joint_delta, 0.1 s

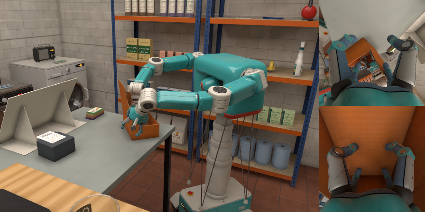R joints 92 18 -90 55 99 -75 102, 552 -44 815, 0 0 -100, 66 -75 0, 80, tips 0 -46 123, 45 0 123, 0 47 123, -48 0 123. L joints 78 41 -59 48 -66 72 27, 646 180 926, 12 -63 -77, 98 19 0, 89, tips 0 52 123, 51 0 124, 0 -51 123, -52 0 123. Torso joints 376. Base. Camera 976 1266 1424, -37 -87 -34, -92 39 2

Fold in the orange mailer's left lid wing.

R486495497488498511490499t500500501i510500501m500500500r509500501 L464578492684479431618501t500500500i500500500m500500500r500500501 B500500500
